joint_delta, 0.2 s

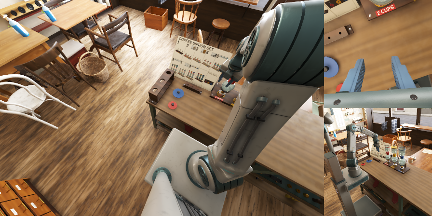R joints -46 21 -41 111 15 48 15, 522 91 1027, 11 -3 -99, -29 -96 0, 42. Torso joints 530. Base. Camera -22 183 1521, 39 23 -89, 52 -86 0

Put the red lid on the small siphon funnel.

R479505541539510463475500 B500500500
